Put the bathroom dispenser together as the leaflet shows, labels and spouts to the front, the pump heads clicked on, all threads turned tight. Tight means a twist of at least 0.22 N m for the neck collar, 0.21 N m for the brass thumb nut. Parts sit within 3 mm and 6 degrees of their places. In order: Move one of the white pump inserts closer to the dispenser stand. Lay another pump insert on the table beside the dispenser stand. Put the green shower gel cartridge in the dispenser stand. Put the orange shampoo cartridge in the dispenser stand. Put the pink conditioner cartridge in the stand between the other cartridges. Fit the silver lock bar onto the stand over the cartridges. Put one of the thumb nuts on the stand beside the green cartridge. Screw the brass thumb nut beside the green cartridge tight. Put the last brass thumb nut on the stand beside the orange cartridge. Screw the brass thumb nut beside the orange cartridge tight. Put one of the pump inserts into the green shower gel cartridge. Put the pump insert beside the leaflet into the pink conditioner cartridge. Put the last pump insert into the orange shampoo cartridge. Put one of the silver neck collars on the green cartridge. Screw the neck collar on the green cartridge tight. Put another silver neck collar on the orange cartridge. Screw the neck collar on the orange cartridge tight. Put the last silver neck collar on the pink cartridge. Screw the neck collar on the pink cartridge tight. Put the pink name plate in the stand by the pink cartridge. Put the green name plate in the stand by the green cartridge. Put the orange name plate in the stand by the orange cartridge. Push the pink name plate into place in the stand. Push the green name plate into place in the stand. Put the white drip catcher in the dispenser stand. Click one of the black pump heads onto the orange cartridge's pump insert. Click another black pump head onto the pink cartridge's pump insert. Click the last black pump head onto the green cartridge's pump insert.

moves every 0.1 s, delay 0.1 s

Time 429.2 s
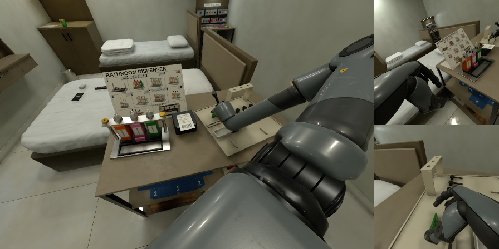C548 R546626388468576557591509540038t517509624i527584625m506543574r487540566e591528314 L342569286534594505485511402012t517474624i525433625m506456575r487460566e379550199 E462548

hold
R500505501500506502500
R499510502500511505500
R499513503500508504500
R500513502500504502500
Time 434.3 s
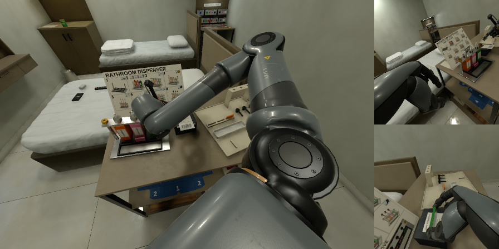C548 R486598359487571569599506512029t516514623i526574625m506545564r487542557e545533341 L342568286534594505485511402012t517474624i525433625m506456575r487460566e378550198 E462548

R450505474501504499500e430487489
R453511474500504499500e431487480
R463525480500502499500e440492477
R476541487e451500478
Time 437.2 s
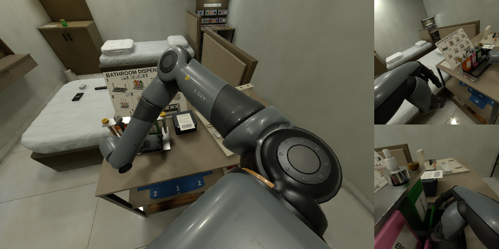C548 R459633345496573568600503504031t516512623i526575625m506545564r487542557e495539330 L343569286534594505485511402012t517474624i525433625m506456575r487460566e379550199 E462548

Rt500498500i500502500
Rt500497500i500504500
Rt500497500i500503500
R500499500t500499500i500503500m500500502r500499502
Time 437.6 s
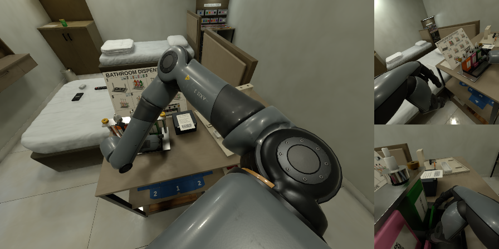C548 R459634345496573568600503503035t516509623i526578625m506545564r487542557e495539330 L343569286534594505485511402012t517474624i525433625m506456575r487460566e379550199 E462548

Ri500502500m500499503
hold
Rm500500501r500500501
R499500500
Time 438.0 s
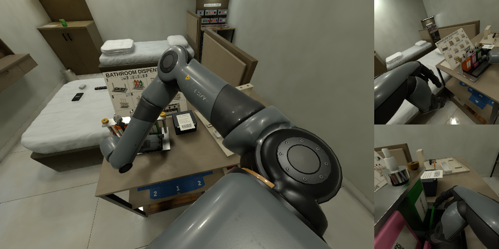C548 R459634345496573568600503503037t516508623i527581625m506544566r487541559e495539330 L343569286534594505485511402012t517474624i525433625m506456575r487460566e379550199 E462548

R498500500
hold
hold
hold
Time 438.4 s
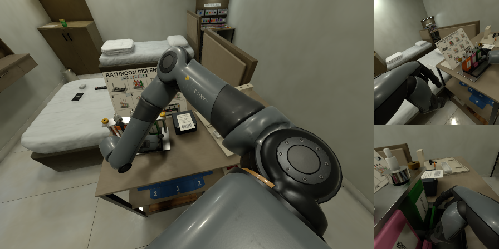C548 R458634345496573568600503503037t516509623i527581625m506544566r487541559e495539330 L343569286534594505485511402012t517474624i525433625m506456575r487460566e379550199 E462548

R500499500
R500498500
R500496500
R500495500
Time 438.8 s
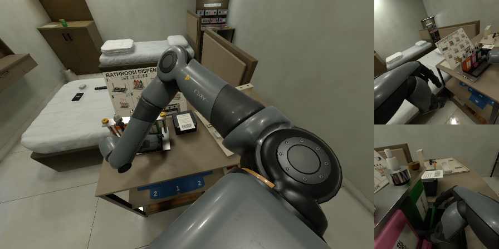C548 R458633345496573568600503503037t516509623i527581625m506544566r487541559e495539330 L343569286534594505485511402012t517474624i525433625m506456575r487460566e379550199 E462548

R500494500t500502500m500499504r500499503
R500493500m500500506r500499505
R500491500m500500506r500499506
R500491500m500500505
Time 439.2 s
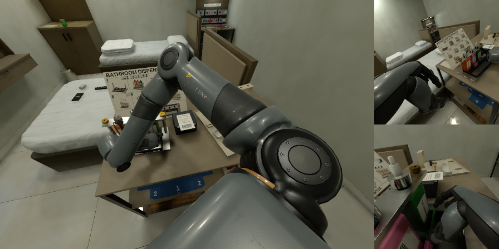C548 R458631345496573568600503503036t516510623i527581625m506543569r487540562e496538330 L343569286534594505485511402012t517474624i525433625m506456575r487460566e379550199 E462548

Rm500500503r500500503
hold
hold
R501489494
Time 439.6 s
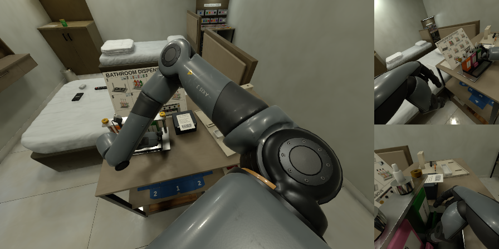C548 R458628345496573568600503503035t516510623i527581625m506544574r487540566e496536330 L343569286534594505485511402012t517474624i525433625m506456575r487460566e379550199 E462548

R502476489i500501500
R502465492e508475498
R501459497e508466493
R500456500e508462489
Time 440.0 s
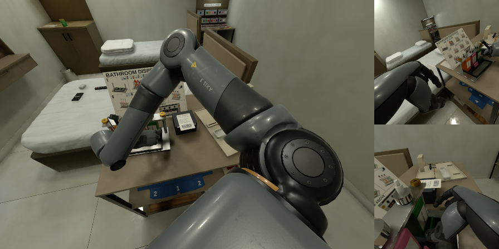C548 R459619342495573568600503504035t516511623i527581625m506544574r487540567e499530330 L343569286534594505485511402012t517474624i525433625m506456575r487460566e379550199 E462548

R500457500e511467491
R500457500e511467488
R500458500e510467485
R500465500e510475489
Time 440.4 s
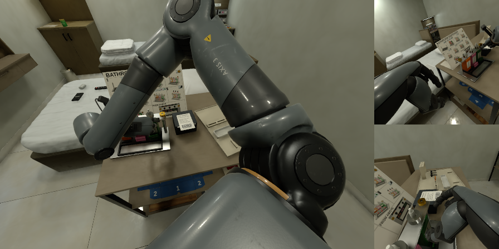C548 R459600342496573568600503503036t516511623i527582625m506544574r487540567e503514325 L343569286534594505485511402012t517474624i525433625m506456575r487460566e379550199 E462548

R500474500
R500487500
hold
hold
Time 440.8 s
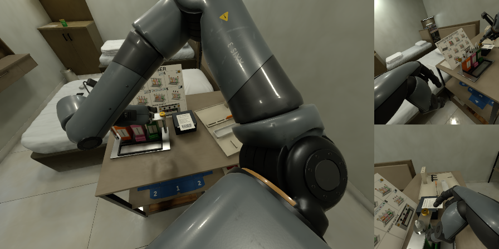C548 R459588342496573568600503503036t516511623i527582625m506544574r487540567e507506322 L342569286534594505485511402012t517474624i525433625m506456575r487460566e379550199 E462548

R500500500
R500500500500499500500
R500500501500499501500
R498501502500500503500
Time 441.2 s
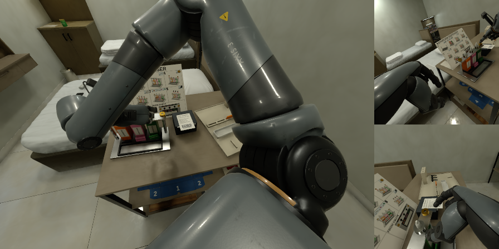C548 R459588342496573568600503504036t516511623i527582625m506544574r487540567e507506322 L343569286534594505485511402012t517474624i525433625m506456575r487460566e379550199 E462548

R495501504501500505500
R492502507502499508500
R489502509502499512500
R486502511503499515500
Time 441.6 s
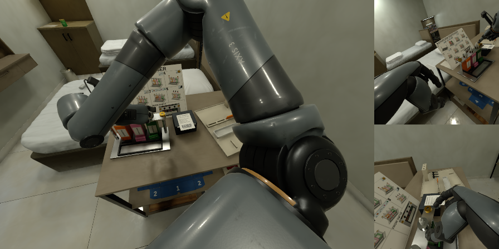C548 R456589344489572569599510504036t516511623i527582625m506544574r487540567e508507323 L343569286534594505485511402012t517474624i525433625m506456575r487460566e379550199 E462548

R483501513503499517500
R480500514503498519500
R477499515503498522500
R476497515502497525500e517507512
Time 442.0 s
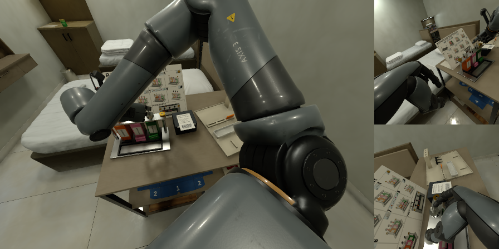C548 R448589349471564571593535507036t516511623i527582625m506544574r487540567e512508326 L342569286534594505485511402012t517474624i525433625m506456575r487460566e379550199 E462548

R474494515502496527500
R472491514501496528500
R472488513500495529500
R472485511499493530500
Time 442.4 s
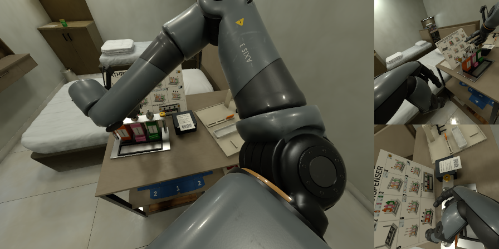C548 R435587356446545571572568512036t516511623i527582625m506544574r487540567e519511330 L342569286534594505485511402012t517474624i525433625m506456575r487460566e378550199 E462548

R473482507498492531500
R476479504497490531500e527509508
R479477499497488529500e527507506
R483476493495486527500e529510506
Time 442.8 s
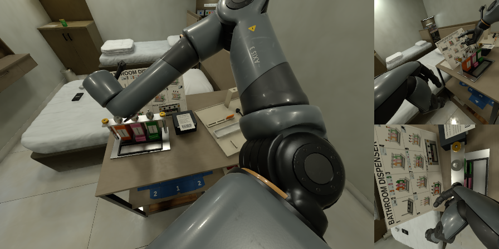C548 R422578359424517563533593515036t516511623i527582625m506544574r487540567e529514335 L343569286534594505485511402012t517474624i525433625m506456575r487460566e379550199 E462548

R488477488494484525500e531512506
R494479484494482522500e532512504
R500481481495481518500e532511502
R507482482499480514500e533509500
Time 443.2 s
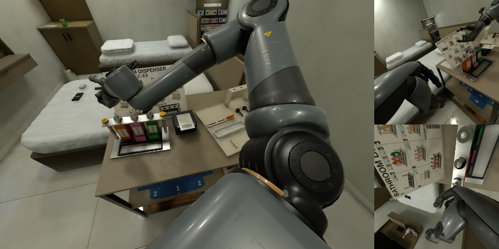C548 R416567354410490543494599509036t516511623i527582625m506544574r487540567e542519337 L342568286534594505485511402012t517474624i525433625m506456575r487460566e379549199 E462548

R514483486505480509500e534507497
R520487489510480504500e534506494
R524495491513481500500e533506492
R529505493514482495500e532506490
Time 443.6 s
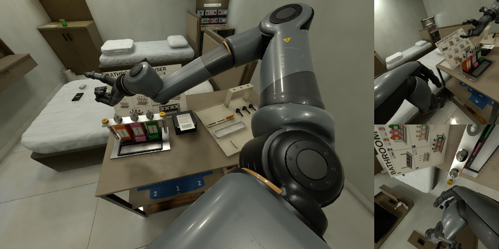C548 R421560346404476515477597509036t516511623i527582625m506544574r487540567e556522336 L343569286534594505485511402012t517474624i525433625m506456575r487460566e379550199 E462548

R534516495513484491500e532507489
R538525498513486488500e531507488
R543534504514489484500e529507486
R548540509514492481500e527508485
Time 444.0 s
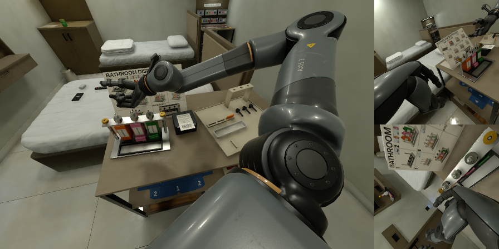C548 R435567343402487488485596523036t516511623i527582625m506544574r487540567e570524331 L342569286534594505485511402012t517474624i525433625m506456575r487460566e379550199 E462548

R552545515513495478500e527509485
R557547520512498476500e524507484
R562546525512501475500
R565543529511503474500
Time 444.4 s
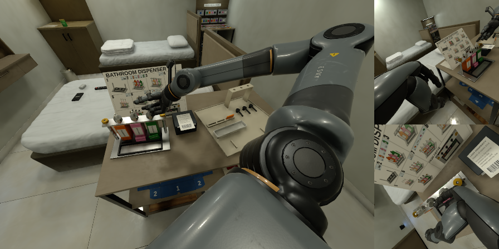C548 R458587348404521480512590541036t516511623i527582625m506544574r487540567e582528324 L342569286534594505485511402012t517474624i525433625m506456575r487460566e379550199 E462548

R569541532511506474500
R572537532511508474500
R574532532510510475500
R574526530510511476500e515508483
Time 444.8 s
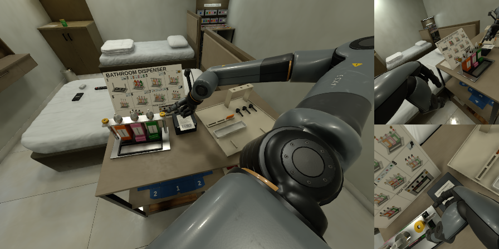C548 R489606362418557494546571553035t516511623i527581625m506544574r487540567e591531316 L343569286534594505485511402012t517474624i525433625m506456575r487460566e379550199 E462548

R572520527510512477500e513509484
R569514524509513478500e511507486
R567509521508513480500e510506486
R563505518508512482500e509506486
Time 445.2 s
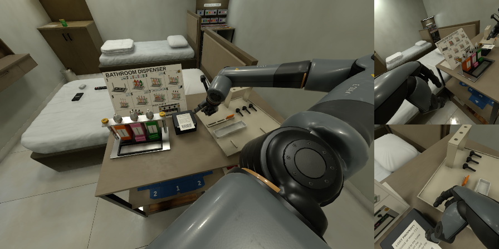C548 R521616375443581516575543550036t516511623i527582625m506544574r487540567e597534308 L342568286534594505485511402012t517474624i525433625m506456575r487460566e378550199 E462548

R559503514508512483500e507504488
R552500511508511485500e505504491
R545498509507510487500e505505491
R539497506506509489500e505504491
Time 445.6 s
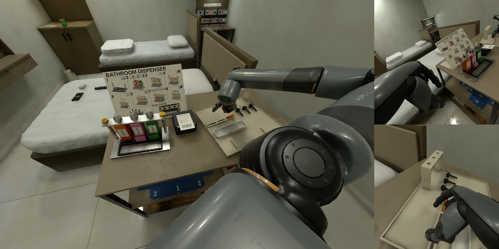C548 R548617382468589534590517540036t516511623i527582625m506544574r487540567e601536302 L342568286534594505485511402012t517474624i525433625m506456575r487460566e378550199 E462548

R532497504504508491500e504503493
R524497503503506493500e502502497
R518498501503504495500
R511498500502503497500
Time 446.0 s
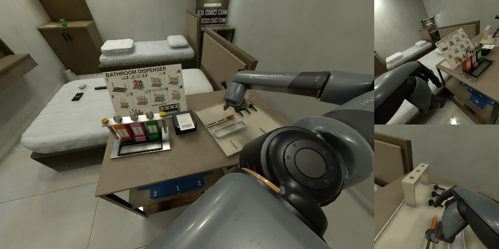C548 R563616384485589543595502530036t516511623i527582625m506544574r487540567e603538299 L342569286534594505485511402012t517474624i525433625m506456575r487460566e379550199 E462548

R505499500
hold
hold
R500501500i500501500
R500510500t500498500i500502500
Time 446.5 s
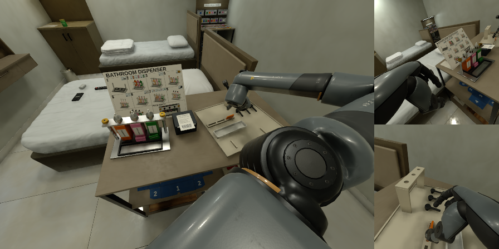C548 R566616385488589545596499527036t516511623i527582625m506544574r487540567e603539298 L343569286534594505485511402012t517474624i525433625m506456575r487460566e379550199 E462548

R500519500501500499500e493490513
R500522500e490488517
R500521499i500501500e491491515
R500512499e494495510
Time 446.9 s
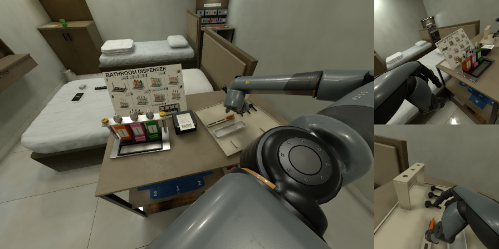C548 R566622385489588545596498527038t516509623i527583625m506544574r487540567e600535303 L342568286534594505485511402012t517474624i525433625m506456575r487460566e379549199 E462548

hold
hold
hold
hold
